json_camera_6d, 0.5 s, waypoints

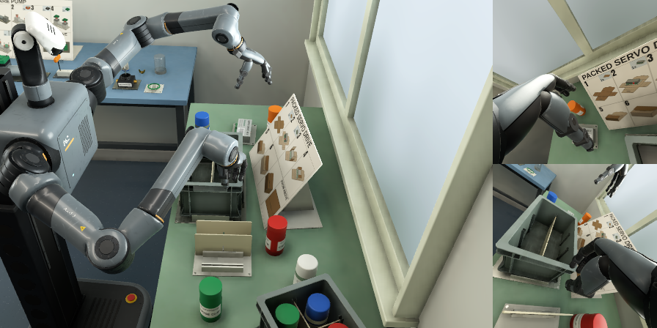R -52 46 1315, -3 78 63, 31 -59 74, 24, tips 17 26 123, 25 67 125, 6 67 124, -14 67 121. L 24 -283 1550, -5 79 62, -90 23 -37, 96, tips 17 13 122, 29 -106 123, 6 -107 125, -18 -107 121. Base. Camera 1894, 4 -79 -61
{"right": {"position": [-0.052, 0.046, 1.315], "rotation": [-0.951, -0.219, 0.219, 0.308, -0.592, 0.745], "gripper": 0.024, "thumb": [0.017, 0.026, 0.123], "index": [0.025, 0.067, 0.125], "middle": [0.006, 0.067, 0.124], "ring": [-0.014, 0.067, 0.121]}, "left": {"position": [0.024, -0.283, 1.550], "rotation": [0.433, 0.572, -0.697, -0.900, 0.235, -0.367], "gripper": 0.096, "thumb": [0.017, 0.013, 0.122], "index": [0.029, -0.106, 0.123], "middle": [0.006, -0.107, 0.125], "ring": [-0.018, -0.107, 0.121]}, "base": [0.000, 0.000, 0.000]}

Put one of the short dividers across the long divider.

{"right": {"position": [-0.035, 0.133, 1.304], "rotation": [-0.989, 0.047, -0.139, -0.139, -0.613, 0.778], "gripper": 0.024, "thumb": [0.017, 0.026, 0.123], "index": [0.026, 0.067, 0.125], "middle": [0.006, 0.067, 0.124], "ring": [-0.015, 0.067, 0.121]}, "left": {"position": [0.024, -0.283, 1.550], "rotation": [0.433, 0.572, -0.697, -0.900, 0.234, -0.367], "gripper": 0.096, "thumb": [0.017, 0.013, 0.122], "index": [0.029, -0.106, 0.123], "middle": [0.006, -0.107, 0.125], "ring": [-0.018, -0.107, 0.121]}, "base": [0.000, 0.000, 0.000]}
